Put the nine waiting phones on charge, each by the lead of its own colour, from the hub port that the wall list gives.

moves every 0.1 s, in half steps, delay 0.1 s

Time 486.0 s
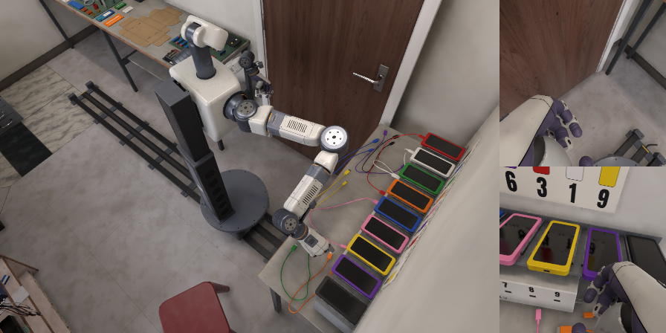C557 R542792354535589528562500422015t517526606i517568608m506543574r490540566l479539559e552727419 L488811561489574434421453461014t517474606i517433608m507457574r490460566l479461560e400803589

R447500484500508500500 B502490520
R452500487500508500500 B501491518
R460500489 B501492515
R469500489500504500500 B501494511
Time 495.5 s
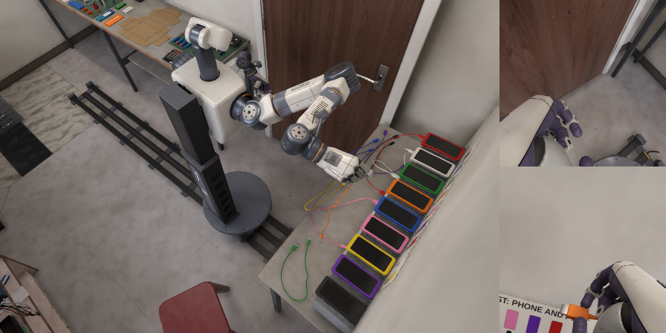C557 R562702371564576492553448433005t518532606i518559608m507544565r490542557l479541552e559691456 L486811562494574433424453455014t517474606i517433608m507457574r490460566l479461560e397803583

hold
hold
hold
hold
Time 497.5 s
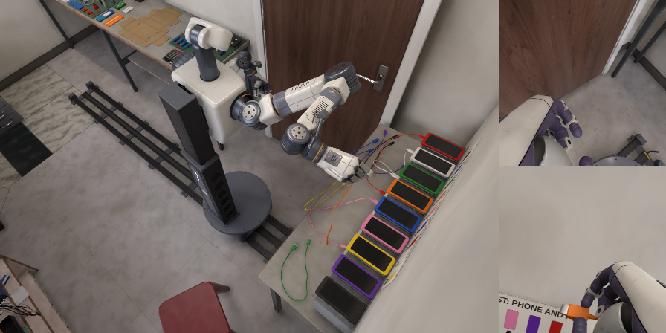C557 R562702371564576492553448433005t518532606i518559608m507544565r490542557l479541552e559691456 L486811562494574433424453455014t517474606i517433608m507457574r490460566l479461560e397803583

hold
hold
hold
hold
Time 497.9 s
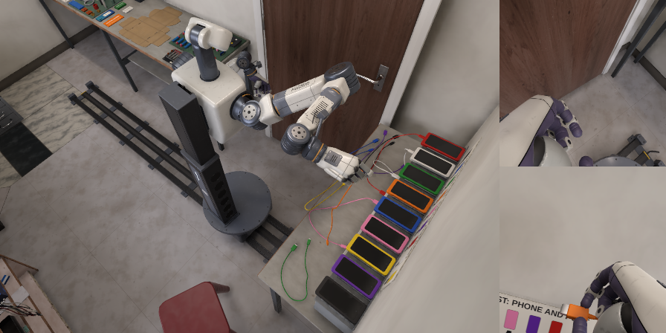C557 R562702371564576492553448433005t518532606i518559608m507544565r490542557l479541552e559691456 L486811562494574433424453455014t517474606i517433608m507457574r490460566l479461560e397803583

hold
hold
hold
hold
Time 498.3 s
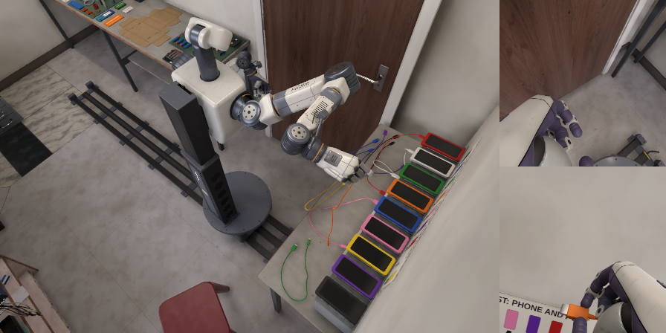C557 R562702371564576492553448433005t518532606i518559608m507544565r490542557l479541552e559691456 L486811562494574433424453455014t517474606i517433608m507457574r490460566l479461560e397803583

hold
hold
hold
hold
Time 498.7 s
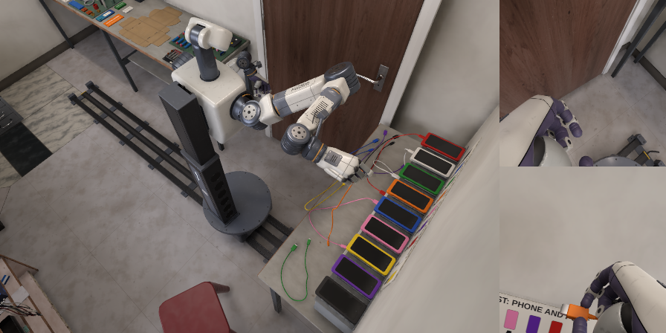C557 R562702371564576492553448433005t518532606i518559608m507544565r490542557l479541552e559691456 L486811562494574433424453455014t517474606i517433608m507457574r490460566l479461560e397803583

R506500513
R512500528
R517500535
R517500535500502500500
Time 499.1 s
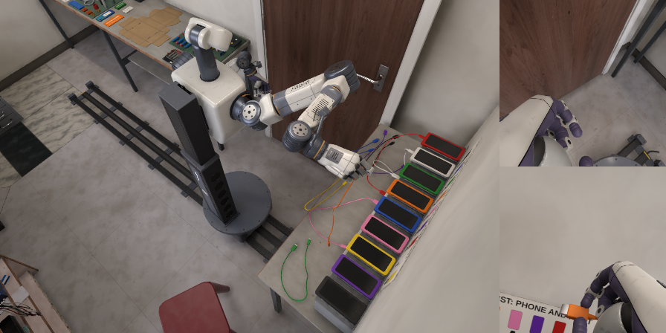C557 R564702375564576492553448433005t518532606i518559608m507544565r490542557l479541552e560692461 L486811562494574433424453455014t517474606i517433608m507457574r490460566l479461560e397803583

R519502536500516500500
R520510537500528500500
R525520544502534501500
R528532548503534502500
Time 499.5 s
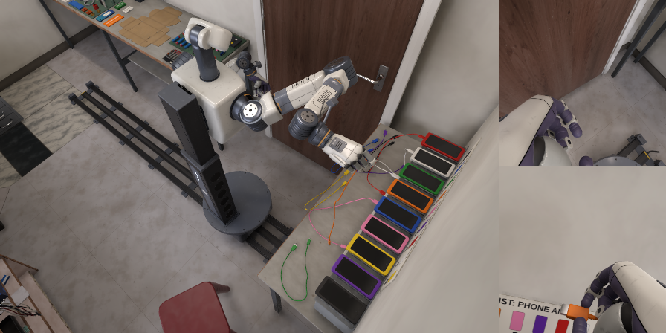C557 R569704383562576482542448425005t518532606i518559608m507544565r490542557l479541552e562702477 L486811562494574433424453455014t517474606i517433608m507457574r490460566l479461560e397803583

R528550551505526503500t500501499r500500501l500500501
R532568553509516505500
R535578555513508505500
R539580557516506504500
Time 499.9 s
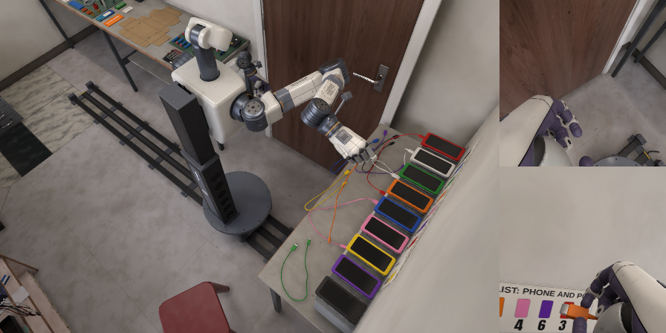C557 R574715392558579478532453418005t519532606i518559608m507544565r490542558l478541553e561715492 L486811562494574433424453455014t517474606i517433608m507457574r490460566l479461560e397803583

R540580560516508504500
R538578559513512505500
R539578557513516505500
R540576555514520503500e446574561
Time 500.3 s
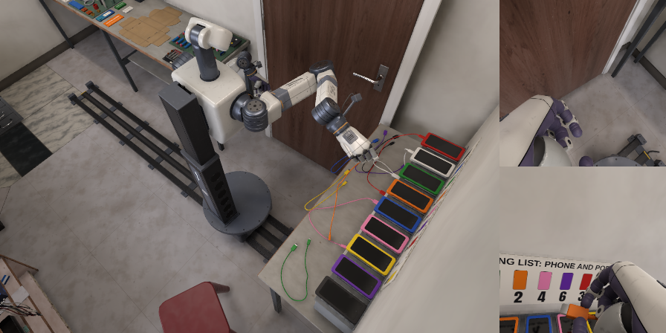C557 R582732404554582482528463411005t519532606i518559608m507544565r490542558l478541553e553729508 L486811562494574433424453455014t517474606i517433608m507457574r490460566l479461560e397803583

R540576555515522502500e449600540
R540576555515524502500e450620522
R538578554515526502500e450622506
R535578555515528502500t500502499i501495497r500500499l500500499e450616494
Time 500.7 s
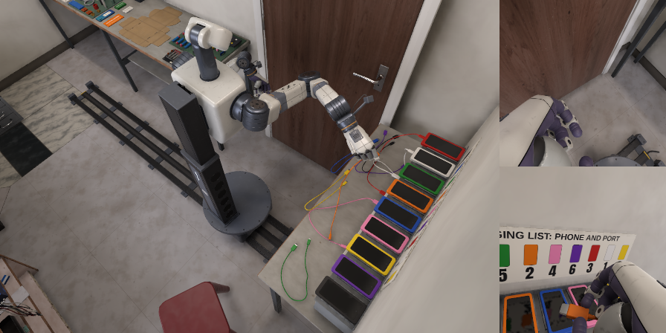C557 R590748416549585482513473405005t519532606i518559608m507544565r490542558l478541553e542750517 L486811562494574433424453455014t517474606i517433608m507457574r490460566l479461560e397803583

R533580556516532500500t500503499i501494497m500500499r500501498e452610484
R530580556514536499500t500504498i501494496e456600472
R525578556513538498500t500505497i501493496m500501498e461590464
R520574553514536496500t500506497l500500499e470574460
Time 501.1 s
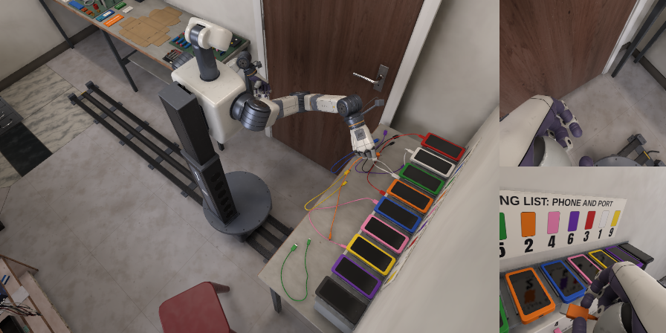C557 R596765428545587479490482402005t519532607i518559608m507544564r490543557l478541552e532773514 L486811562494574433424453455014t517474606i517433608m507457574r490460566l479461560e397803583

R514572547514536496500i501492496e476558461
R512572544511536497500e484546463
R511572541511538497500e491538463
R512574539511538497500e497532461
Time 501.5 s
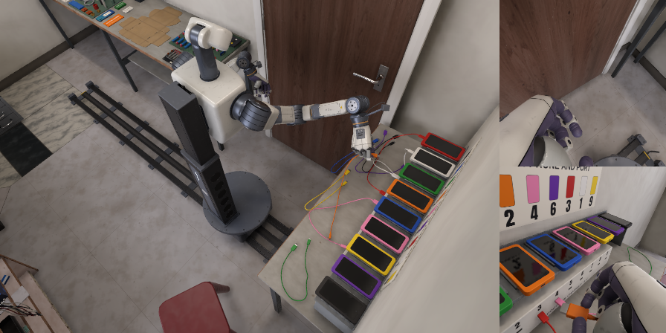C557 R599783439540588474461491408005t519532607i518559608m507545563r490543556l478541551e526788504 L486811562494574433424453455014t517474606i517433608m507457574r490460566l479461560e397803583

R514578531509538496500e505526459
R518582522508536498500e511514469
R522590506506536497500e518502476
R527592493504534498500
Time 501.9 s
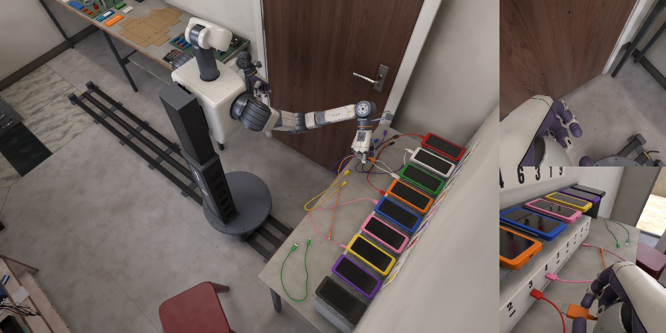C557 R602797443535589469440496420005t519532607i518559608m507545563r490543556l478541551e527792498 L486811562494574433424453455014t517474606i517433608m507457574r490460566l479461560e397803583

R533594479503530499500
R538590471503524499500
R541574466501514498500
R537556468
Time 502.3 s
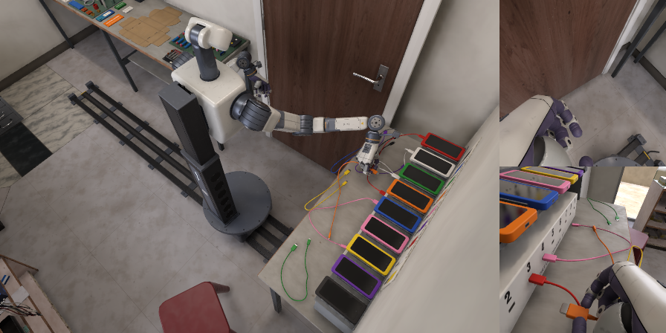C557 R608817438529589464425497433005t519532607i518559608m507545563r490543556l478541551e533790493 L486811562494574433424453455014t517474606i517433608m507457574r490460566l479461560e396803582

R520530481
R507512495
R500500500t499504497i501493496
Rt499502499i501496498
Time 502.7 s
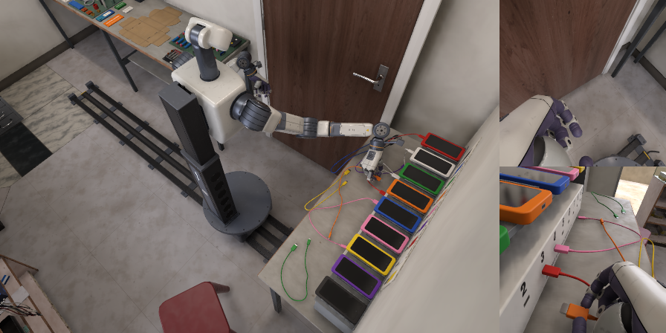C557 R612822435529589464425497434005t519532607i518559608m507545563r490543556l478541551e537789488 L486811562494574433424453455014t517474606i517433608m507457574r490460566l479461560e396803582

Rt499501499m500500501l501500501
Rm500499501r500499501
Rt499501499m500499502
hold
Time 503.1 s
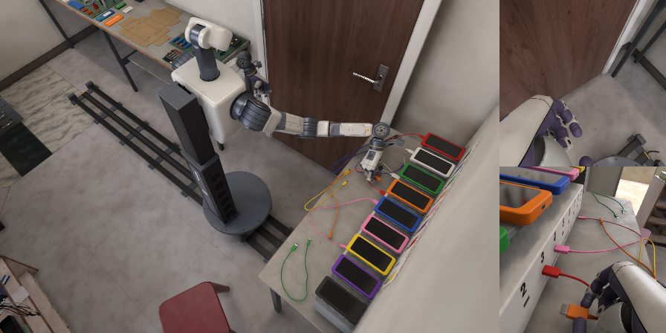C557 R612822435529589464425497434005t519532607i518559608m507545564r490543557l478541552e537789488 L486811562494574433424453455014t517474606i517433608m507457574r490460566l479461560e396803583

hold
hold
hold
hold
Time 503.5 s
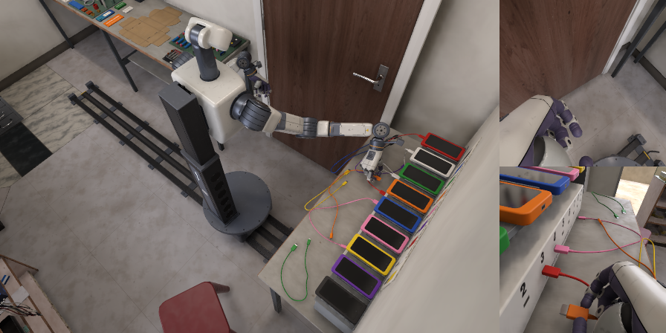C557 R612822435529589464425497434005t519532607i518559608m507544565r490542557l478541552e537789488 L486811562494574433424453455014t517474606i517433608m507457574r490460566l479461560e396803583

hold
hold
hold
hold
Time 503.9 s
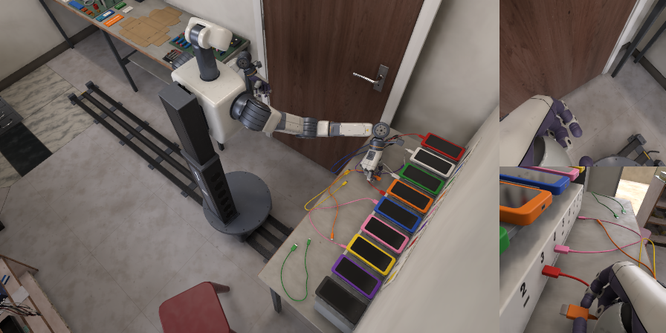C557 R612822435529589464425497434005t519532607i518559608m507544565r490542557l478541552e537789488 L486811562494574433424453455014t517474606i517433608m507457574r490460566l479461560e397803583

hold
hold
R519500483498496499500
R536498470498492496500
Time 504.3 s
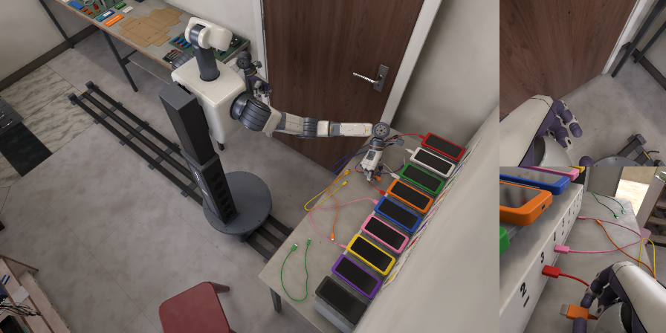C557 R612822435529589464425497434005t518532607i518559608m507544565r490542557l478541552e537789488 L486811562494574433424453455014t517474606i517433608m507457574r490460566l479461560e397803583

R538498466496492495500
R528500475498492496500
R514500487
hold
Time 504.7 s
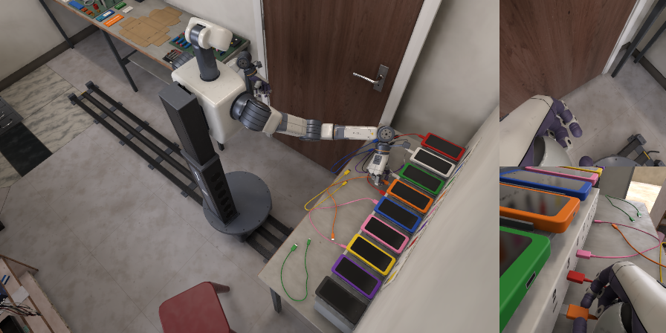C557 R620822429533587464429498430005t518532607i518559608m507544565r490542557l478541552e541788483 L486811562494574433424453455014t517474606i517433608m507457574r490460566l479461560e396803583

hold
R500500500
hold
R503500499498502499500
R504500498
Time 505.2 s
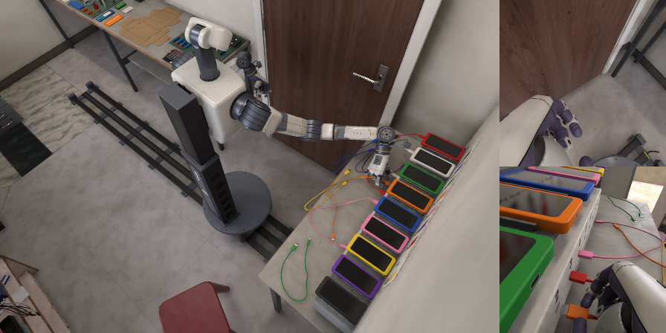C557 R620822429533587464429498429005t518532607i518559608m507544565r490542557l478541552e541788483 L486811562494574433424453455014t517474606i517433608m507457574r490460566l479461560e396803583

R505500496501502498500
R505500496
R505500496
R505500496
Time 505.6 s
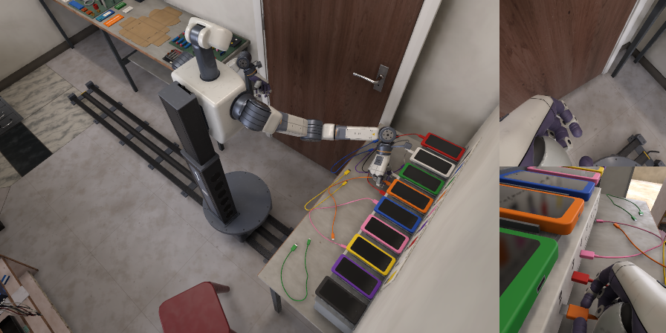C557 R621822428534587464428499430005t518532607i518559608m507544565r490542557l478541552e542787482 L486811562494574433424453455014t517474606i517433608m507457574r490460566l479461560e396803583

hold
R502500497
Rl500500501
hold
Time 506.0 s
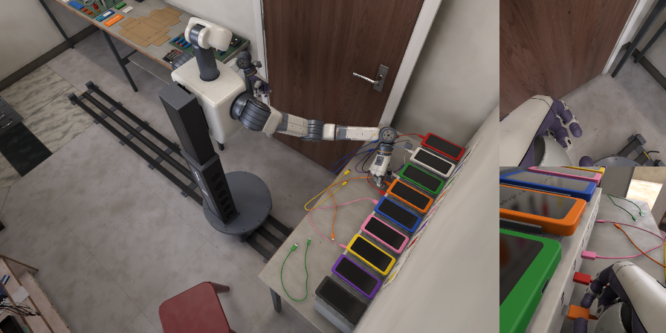C557 R621822427534587464428499430005t518532607i518559608m507544565r490542557l478541552e543787481 L486811562494574433424453455014t517474606i517433608m507457574r490460566l479461560e396803583

Rt501502498
Rt500502499m500500499l500500499
Rt501504498i501494497l501500500
R503500499t501511495i502488493m500500501
R504500498t502518490i504482488m500500501
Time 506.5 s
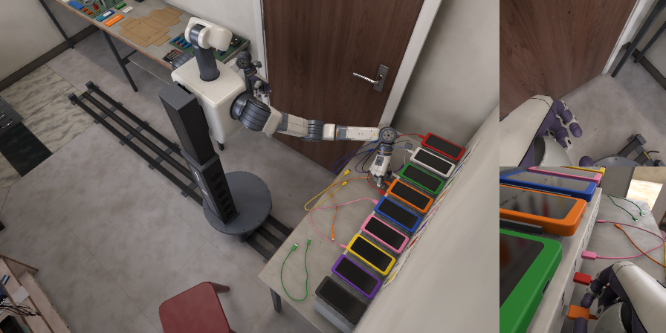C557 R621822427534587464428499430005t518532606i518559608m507544564r490542557l478541552e543787481 L486811562494574433424453455014t517474606i517433608m507457574r490460566l479461560e396803583

R506500497t503522486i505478484m500501500l500500499
R509500496t504525484i506476482m500501498r499501499
R510500494t504527481i507474479
R511498493t504528480i507473478
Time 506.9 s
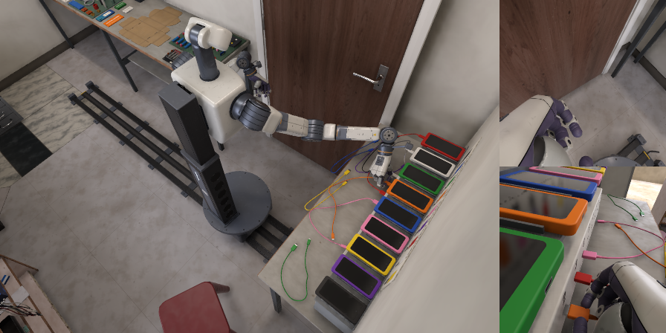C557 R622822427534587464428498430005t518533607i518559608m507545564r490542557l478541552e544786481 L486811562494574433424453455014t517474606i517433608m507457574r490460566l479461560e396803583

Rt503530478i507472477r500500499
R508498493
hold
hold
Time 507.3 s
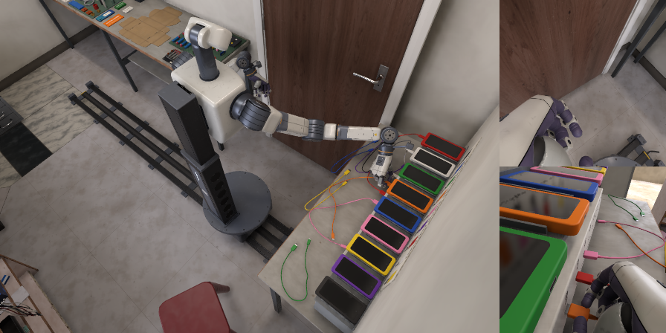C557 R622822427533587464428498430004t518534607i518560608m507545563r490543556l478541551e544786481 L486811562494574433424453455014t517474606i517433608m507457574r490460566l479461560e396803583

R509500492
R512500491
R514500487
R514500487
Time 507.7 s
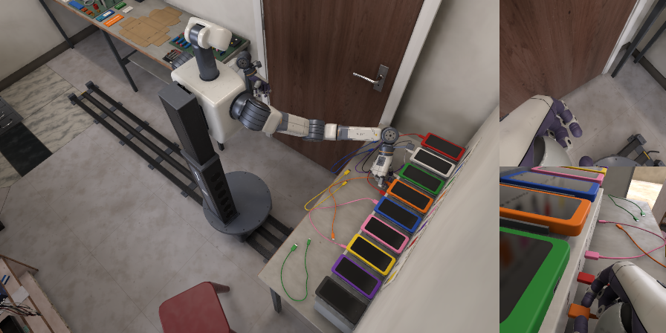C557 R623822427533587463428498430004t518534607i518561608m507545563r490543556l478541551e545785480 L486811562494574433424453455014t517474606i517433608m507457574r490460566l479461560e396803583

hold
Rt505527479i508469475
hold
hold
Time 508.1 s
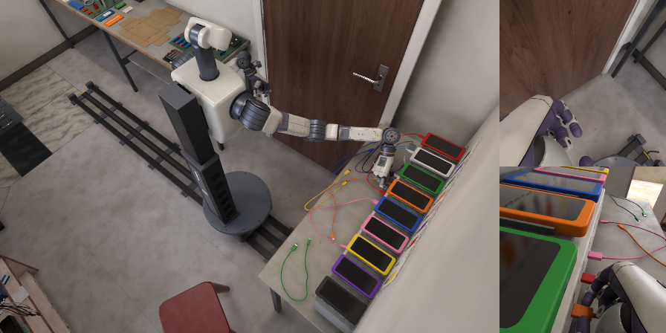C557 R624822426533587464428499430003t515535606i518562608m507545563r490543556l478541551e546784479 L486811562494574433424453455014t517474606i517433608m507457574r490460566l479461560e396803583

R502500497t505521486i506474482
R498500496t502508496i502490495
R497500498t500499500i500501500
Rt500497500i500504500
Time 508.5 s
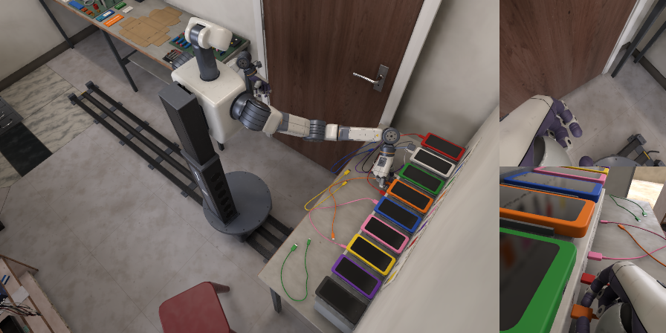C557 R624822426534587464428499430004t516534606i518561609m507545563r490543556l478541551e545785479 L486811562494574433424453455014t517474606i517433608m507457574r490460566l479461560e397803583

Rt500495500i499506500
R498500499t501492500i499507499m500499505r500500503l500500503
R494498506t501493501i499504500m500500506r500499504l500499503
R489496512i500501500m500500506r500498507l501498506
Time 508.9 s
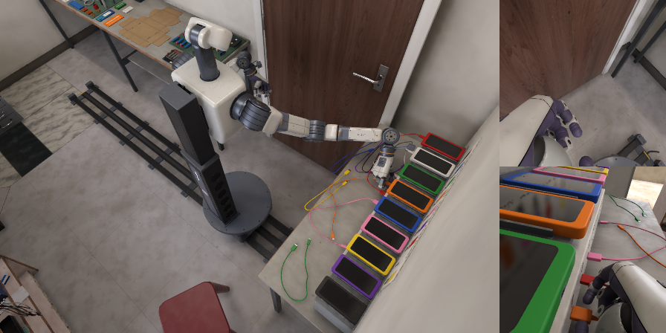C557 R623822426534587463428499430012t516529606i517567608m507544566r490542558l478541553e545785479 L486811562494574433424453455014t517474606i517433608m507457574r490460566l479461560e397803583

R481492521t501496501m500500505
R475490527m500499505r500500503l500500503
R482494520r500500502l500500502
Rt500501500r500500502
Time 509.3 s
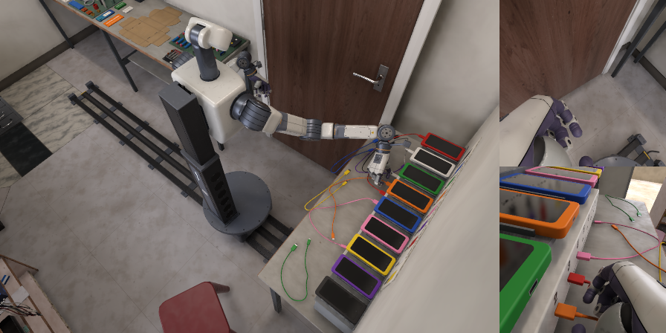C557 R619820430534587464428499430016t517524607i517568608m507544573r490541564l478540558e541788484 L486811562494574433424453455014t517474606i517433608m507457574r490460566l479461560e396803583

Rt500502500
R501500498m500500501l501500501
R499494502500498500500i500499499r500499501
R487468511500490500500t500503498i500496498m500500499r500499500
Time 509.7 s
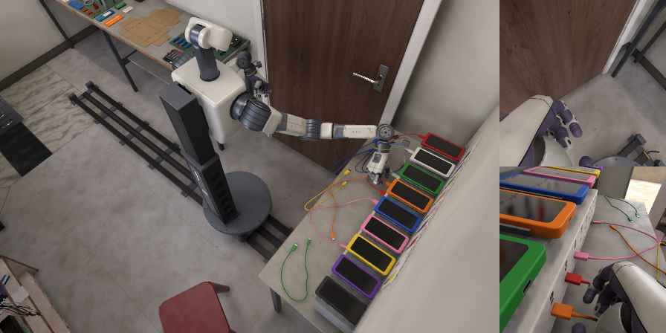C557 R619819430534587464429499430015t517526607i517567608m507544574r490541566l479539559e540788484 L486811562494574433424453455014t517474606i517433608m507457574r490460566l479461560e397803583

R475442520500480500500t500500499i500499500m499500500r500500501
R466424527500474500500t500501500
R464418530500474500500t500500501m500500501
R464418530500476500500
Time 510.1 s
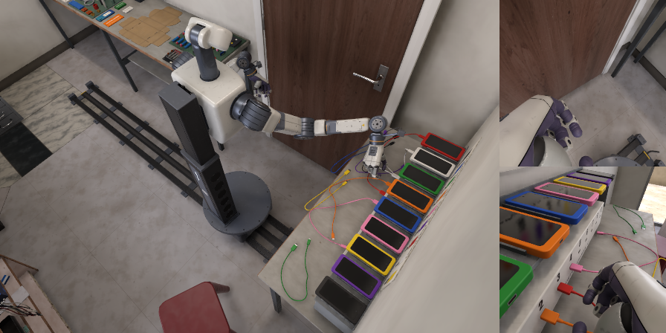C557 R614807434539587469439499420013t517527606i518566608m506544574r490540566l479539560e535791489 L486811562494574433424453455014t517474606i517433608m507457574r490460566l479461560e397803583

R467418529500478500500
R468416528497480501500
R468416528497482501500
R467416529500484500500
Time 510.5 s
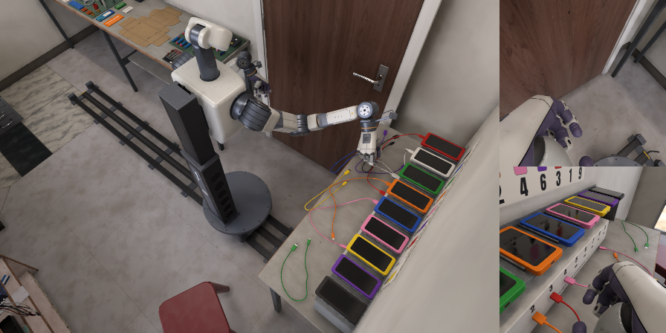C557 R607790441543587475453498412012t517528607i518566608m506544574r490541566l479539560e529792495 L486811562494574433424453455014t517474606i517433608m507457574r490460566l479461560e397803583

R468414528500486500500
R469416526500488500500
R472422525500488500500
R481452517
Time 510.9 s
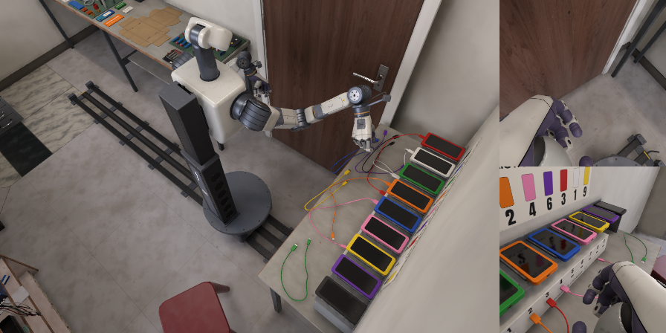C557 R600772447546587480462499408012t517528607i518566608m506544574r490541566l479539560e530788500 L486811562494574433424453455014t517474606i517433608m507457574r490460566l479461560e397803583

hold
hold
hold
hold
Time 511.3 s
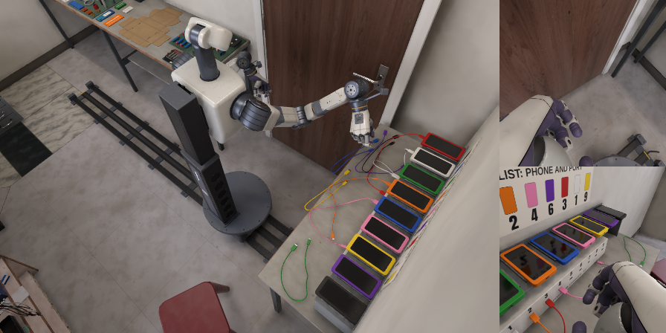C557 R598768448546587481464499407012t517528607i518566608m506544574r490541566l479539560e531786502 L486811562494574433424453455014t517474606i517433608m507457574r490460566l479461560e396803583

R500498500
R500492500e499492502 L500494500e500494500
R500482500500498500500e499482502 L500482500e500482500
R500470500e499468502 L500468500e500468500
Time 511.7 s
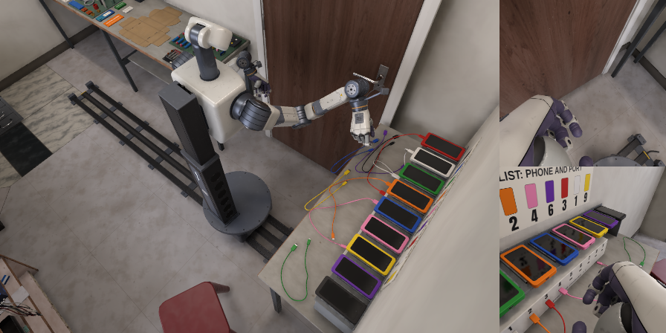C557 R598767448546587481464499407012t517528607i518566608m506544574r490541566l479539560e531786502 L486810562494574433424453455014t517474606i517433608m507457574r490460566l479461560e396802583

R498458499e502458501 L500458500e502460501
R498448499e506452501 L500448500e505456503
R500448500e506452501 L500448500e505456503
R502454501e503454499 L500454500e502456501
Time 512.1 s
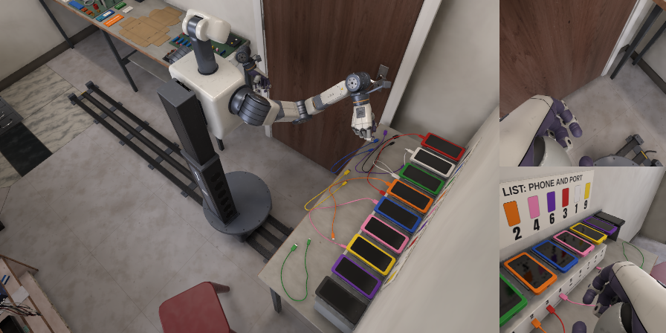C557 R598757448546587481465499406012t517528607i518566608m506544574r490541566l479539560e531778502 L486800562494574433424453455014t517474606i517433608m507457574r490460566l479461560e397795583

R500458500e500456500 L500458500e500456500
R500458500e500458500 L500458500e500456500
R500458500e500458500 L500456500e500458500
R500458500e500458500 L500456500e500458500
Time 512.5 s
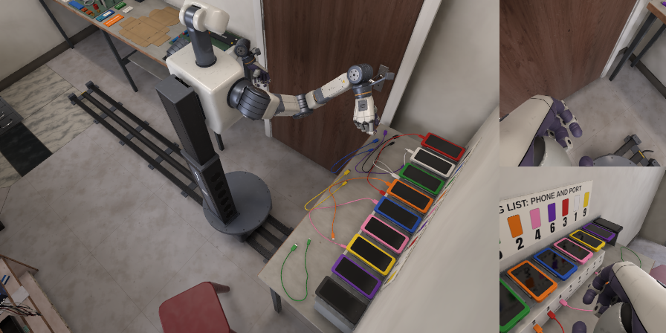C557 R598748448546587481465499406012t517528607i518566608m506544574r490541566l479539560e531768503 L486791562494574433424453455014t517474606i517433608m507457574r490460566l479461560e397786583

R500458500e500456500 L500456500e500456500
R500460500e500458500 L500460500e498458499
R500460500e498460499 L500462500e498458499
R500458500e500458500 L500458500e500458500
